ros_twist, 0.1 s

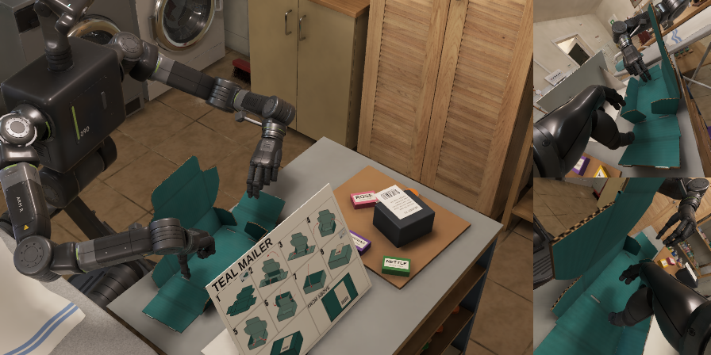R 498 -171 922, 7 1 -100, -9 100 1, 68, tips 15 7 125, 24 90 125, 6 91 125, -10 40 66, -21 39 59. L 535 85 981, 9 -39 -92, -22 89 -40, 54, tips 14 -13 124, 23 -82 125, 6 -82 125, -10 -40 66, -21 -39 60. Base. Camera 1258 -1154 2279, -37 66 -66, 88 48 -1

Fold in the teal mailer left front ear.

right_twist: {linear: {x: 0.047, y: -0.055, z: 0.059}, angular: {x: 0.36, y: 0.26, z: -1.18}}
right_gripper: {position: 0.049}
right_thumb: {thumb_x: -0.002, thumb_y: 0.035, thumb_z: -0.001}
right_index: {index_x: 0.000, index_y: -0.041, index_z: -0.001}
right_middle: {middle_x: 0.000, middle_y: -0.035, middle_z: -0.003}
right_ring: {ring_x: 0.000, ring_y: 0.000, ring_z: 0.000}
right_little: {little_x: 0.000, little_y: 0.000, little_z: 0.000}
left_twist: {linear: {x: -0.019, y: -0.228, z: -0.033}, angular: {x: 0.70, y: 0.23, z: -0.58}}
left_gripper: {position: 0.055}
left_thumb: {thumb_x: 0.000, thumb_y: 0.000, thumb_z: 0.000}
left_index: {index_x: 0.000, index_y: 0.000, index_z: 0.000}
left_middle: {middle_x: 0.000, middle_y: 0.000, middle_z: 0.000}
left_ring: {ring_x: 0.000, ring_y: 0.000, ring_z: 0.000}
left_little: {little_x: 0.000, little_y: 0.000, little_z: 0.000}
cmd_vel: {linear: {x: 0.000, y: 0.000}, angular: {z: 0.00}}
